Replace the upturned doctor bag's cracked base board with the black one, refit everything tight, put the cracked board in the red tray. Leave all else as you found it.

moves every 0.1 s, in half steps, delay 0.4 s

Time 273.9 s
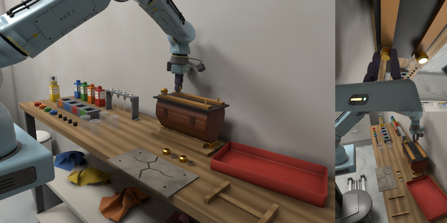C517 R514545470500600500452500412023e466463411

R501502512499610502500
R504502511499612502500
R506502511499614502500
R509502510499616502500
R512502507497616501500
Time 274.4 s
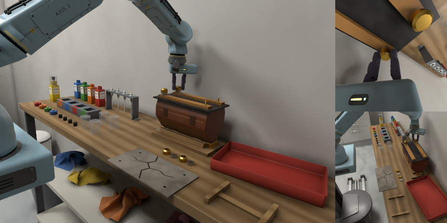C517 R512545472500600500401500484023e460461418

R513502506499616502500
R514502502500616500500
R515502500498618499500
R515502496497618501500
R514502493499618502500
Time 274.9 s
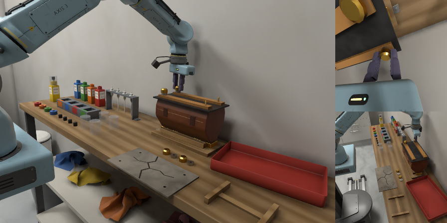C517 R514545475500600500448500586023e456463426

R512502492500608500500
R504502495500566500500
R501502498500522500500
hold
hold
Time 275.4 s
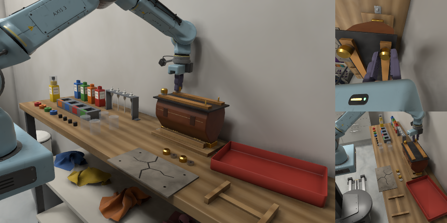C517 R517545475500600500552500585024e452466434

R502502501500500500510
R501502503500500500508
hold
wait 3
R500500500
hold
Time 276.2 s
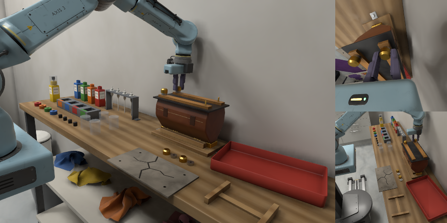C517 R518545474500600500574500567023e451467435

R500496500
R502480501
R503462499500498500500
R502452481500492500500
R499456458500486500500
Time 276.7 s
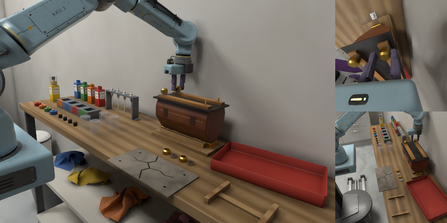C517 R518546474500600500574500567031e451467435

R493472427500484500500
R491488402500482500500
R492496394500482500500
R492500394500482500500
R491502391500480500500
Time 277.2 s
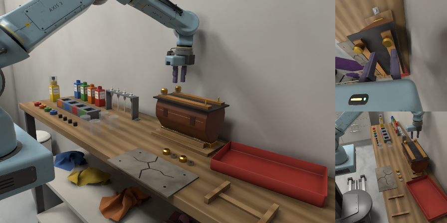C517 R518536470500600500571500571031e449462431

R491502391500480500500
R491514396500480500500
R490534404498478499500
R493562427497478501500
R494588454499478502500
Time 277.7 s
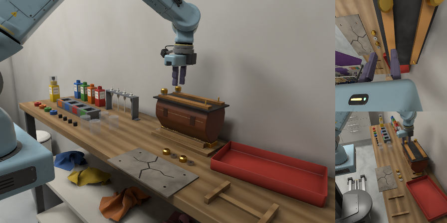C517 R515535442500600500557499582031e446448415

R498604480500480500500
R498606495500482500500
R497608501500482500500
R497598501500484500500
R498578499500488500500
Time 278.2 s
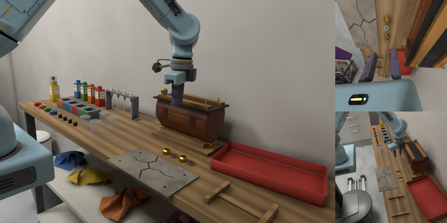C517 R513548420500600500539500592031e450446406

R499552502501492498500
R500526500
R500506500500498500500
hold
hold
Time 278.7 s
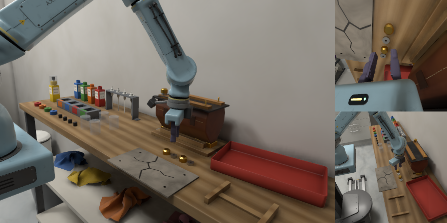C517 R512575419499600500524500597031e463459408

R500500500
hold
R500512500
R500530500
R499544497
R498546495
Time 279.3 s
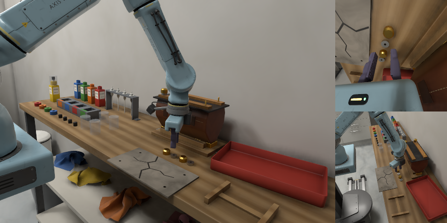C517 R512578419500600500522500598031e465461409

R499534493
hold
hold
R500500500
R500500500498500499468
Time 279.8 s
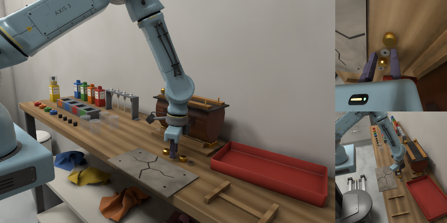C517 R512587418500600500522500598031e469466409

R500500500
R500500500500500500500
hold
hold
hold
